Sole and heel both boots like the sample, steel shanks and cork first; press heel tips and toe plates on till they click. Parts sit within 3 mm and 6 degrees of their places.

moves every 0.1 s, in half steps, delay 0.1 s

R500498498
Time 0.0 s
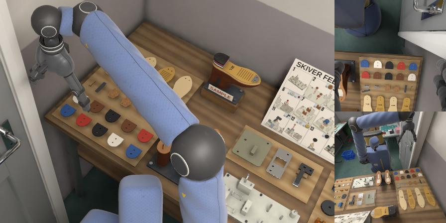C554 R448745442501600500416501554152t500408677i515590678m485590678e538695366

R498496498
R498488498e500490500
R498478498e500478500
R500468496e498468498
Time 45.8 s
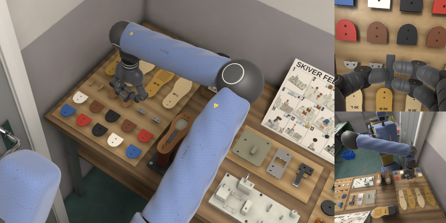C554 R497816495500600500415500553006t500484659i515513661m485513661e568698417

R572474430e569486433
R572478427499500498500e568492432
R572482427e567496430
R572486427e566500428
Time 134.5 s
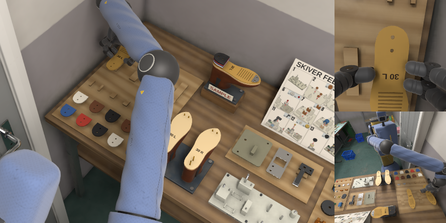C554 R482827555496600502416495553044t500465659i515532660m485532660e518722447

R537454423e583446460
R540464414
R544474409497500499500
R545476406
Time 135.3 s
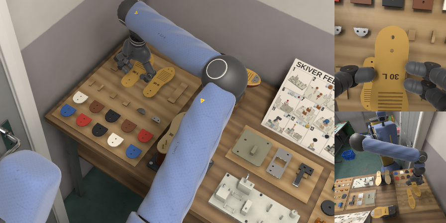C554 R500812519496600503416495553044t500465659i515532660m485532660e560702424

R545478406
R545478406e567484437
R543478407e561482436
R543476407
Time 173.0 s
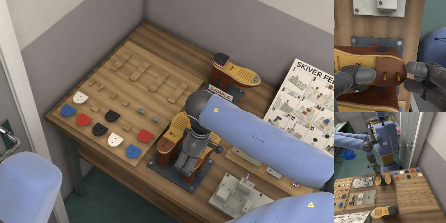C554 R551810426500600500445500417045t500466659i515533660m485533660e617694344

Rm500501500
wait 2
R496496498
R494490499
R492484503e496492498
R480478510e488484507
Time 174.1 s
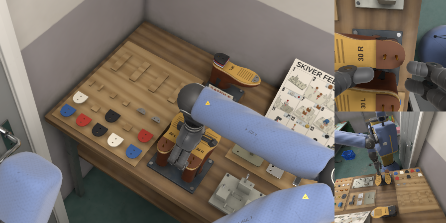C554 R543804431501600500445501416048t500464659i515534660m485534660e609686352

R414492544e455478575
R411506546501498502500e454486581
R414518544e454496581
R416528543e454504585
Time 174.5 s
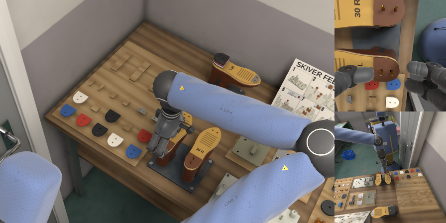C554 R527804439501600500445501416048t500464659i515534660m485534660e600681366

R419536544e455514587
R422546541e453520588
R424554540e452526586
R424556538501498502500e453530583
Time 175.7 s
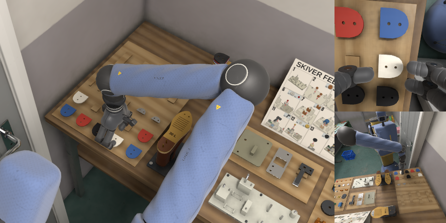C554 R483832462500600500446500416048t500464659i515534660m485534660e566693415

hold
hold
R497502499
R497510499
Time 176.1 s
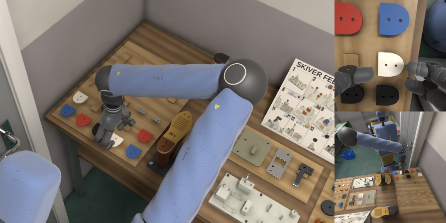C554 R483833462500600500446500416048t500464659i515534660m485534660e566694415

R497520499
R497526499499500498500
R499526498e491514515
R499524498
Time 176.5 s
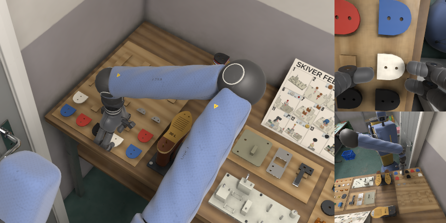C554 R483837462500600500446500416048t500464659i515534660m485534660e566696417

R497514499
R499506498
R499500498
hold
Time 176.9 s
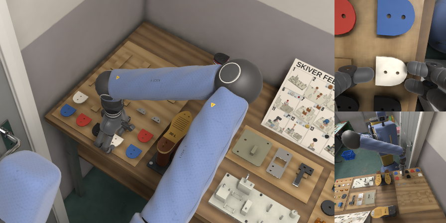C554 R483841462500600500446500416048t500464659i515534660m485534660e565698419

hold
Rt500505500i500495500m500495500
hold
Ri500495500m500495500
Rt500503500i500499500m500499500
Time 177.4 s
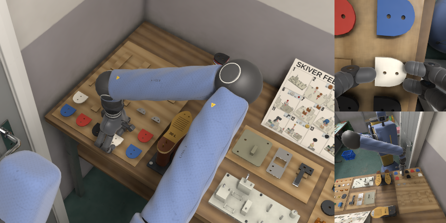C554 R483841462500600500446500416041t500467659i515531660m485531661e565698419

Rt500504498i500498499m500498499
Rt500507497i500495498m500495498
Rt500509496i500493497m500493497
hold
R497494499m500492497
R499486498
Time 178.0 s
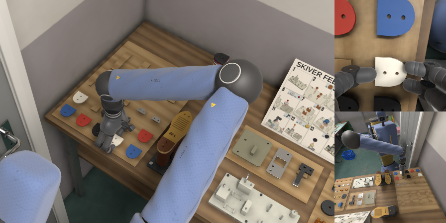C554 R483841462500600500446500416041t500467659i515531660m485531661e565698419

R502472496
R507458493
R517444489
R528432485e527462453
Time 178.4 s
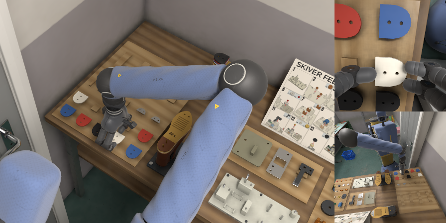C554 R485835461500600500446500416041t500467659i515531660m485531661e567695416

R540424477e535456438
R550424471e546460429
R561424469e553466422
R569428467e555470418
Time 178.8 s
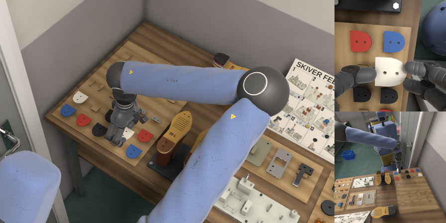C554 R497817455500600500446500416041t500467659i515531660m485531661e578684398

R574436463e556476416
R574444461e556484416
R575454461e555492419
R571468463e552500428
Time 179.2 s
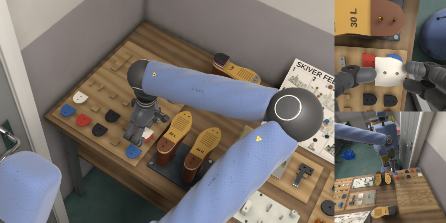C554 R512805448500600501446500416041t500467659i515531660m485531661e588680383

R564482467e545506439
R556492472e538510451
R539498480e528510466
R525502487e519508481
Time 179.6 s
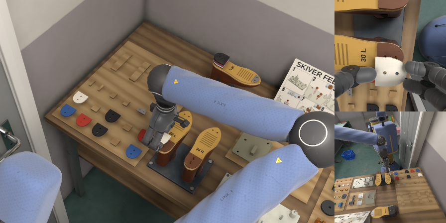C554 R526802442500600500446500416041t500467659i515531660m485531661e598681368

R512500493e511506491
Re506504494
hold
hold
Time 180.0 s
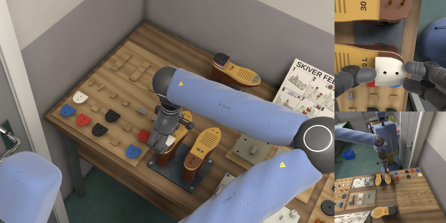C554 R528803441500600500446500416041t500467659i515531660m485531661e600682366

R496500498500502500500
R496504498
R496506498
R496506498
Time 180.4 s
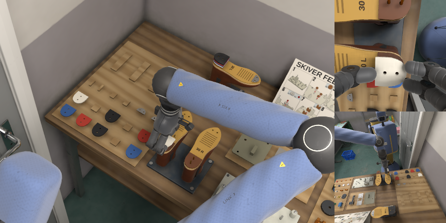C554 R528804441500600500446500416041t500467659i515531660m485531661e600682366

R497506499
R499506498
R499508498
R497508499
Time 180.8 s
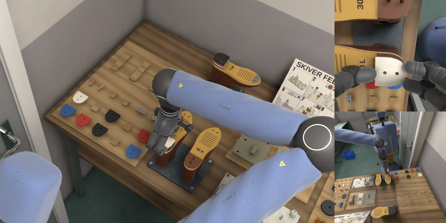C554 R528806441500600500446500416041t500467659i515531660m485531661e601683367

R497508499
R496508498
R498506497
R499506498502502499500
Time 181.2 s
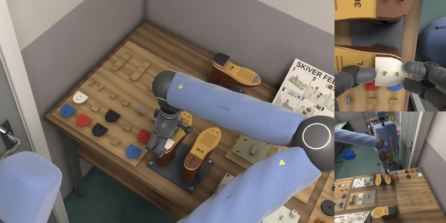C554 R528808440500600500446500416041t500467659i515531660m485531661e601684368

R497504499
R497500499500500500500
R497498499
hold
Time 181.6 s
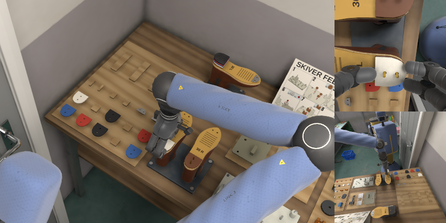C554 R528809441500600500445500416041t500467659i515531660m485531661e601685369

hold
Rt500505499i500496499m500496499
Rt500500499i500499500m500499500
Rt500498500i500502500m500502500
Rt500497500i500503500m500503500
Rt500496500i500504500m500504500
Rt500498500
hold
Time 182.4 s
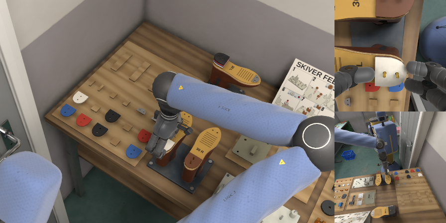C554 R528809441500600500445500416048t500464659i515534660m485535661e601685369

hold
R497492499
R496484500e499492494
R489476505e492486495
R480468513
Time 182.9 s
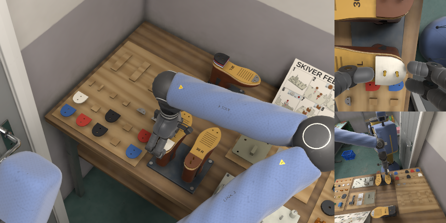C554 R528808441500600500445500416049t500464659i515535660m485535661e601684368

R468466525
R456468535
R441478546e457484548
R429492556e446488564
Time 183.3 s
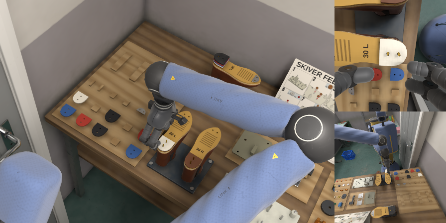C554 R522801446500600500445500416049t500464659i515535660m485535661e595680372

R421506563e443498578
R418520565e441508584
R418530565503498501500e440516585
R418536565e440524585
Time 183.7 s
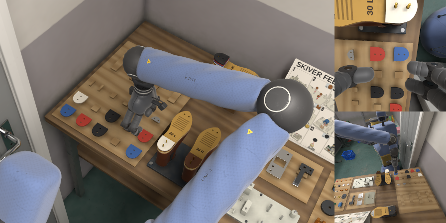C554 R505803459501600499445500416049t500464659i515535660m485535661e580678389

R420536564e438526581
R420538564e434530579
R418538565e433532577
R418538565e431534574
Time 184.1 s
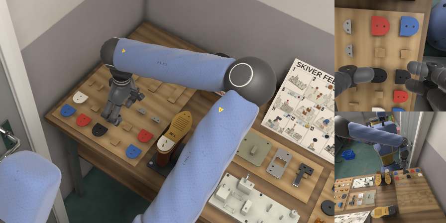C554 R485812476501600500446500416049t500464659i515535660m485535661e560684412

R421536566e427536569
R421538566e427540564
R420538564e423542562
R420536564e421542559
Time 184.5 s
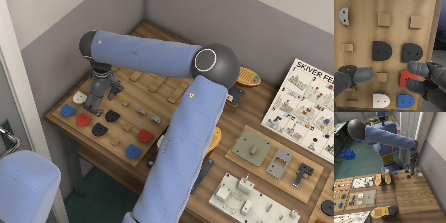C554 R470820489501600500446500416049t500464659i515535660m485535661e547689423

R421536563503498501500e421544554
R427534560e425542546
R437528551e433540539
R450522541e445532529
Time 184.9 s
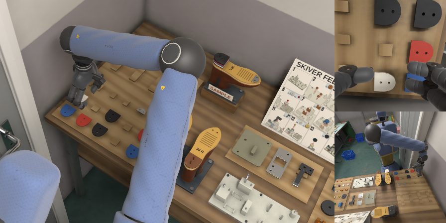C554 R453828502501600500447500415049t500464659i515535660m485535661e528698434

R462516530
R477508519
R489504509
hold
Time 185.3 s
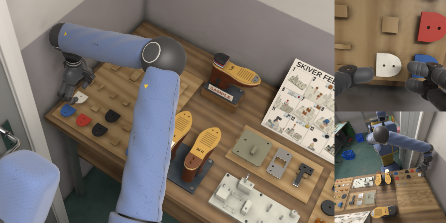C554 R444832510500600500447500415049t500464659i515535660m485535661e518703439

R497498499
hold
hold
R499504498
R500510500
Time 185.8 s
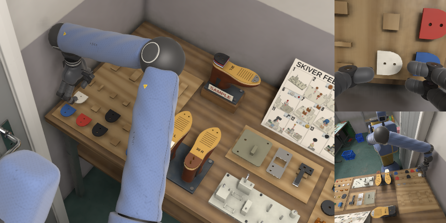C554 R444833510500600501447501415049t500464659i515535660m485535661e518703439

R501520502499500498500
R501528502
R500530500
R500524500
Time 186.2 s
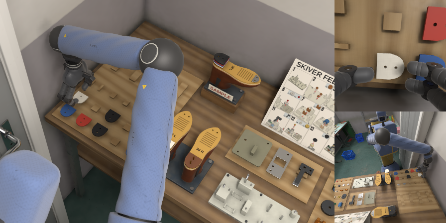C554 R444837511501600500447501415049t500464659i515535660m485535661e518706440

R499514498
R497506499
hold
R499498498
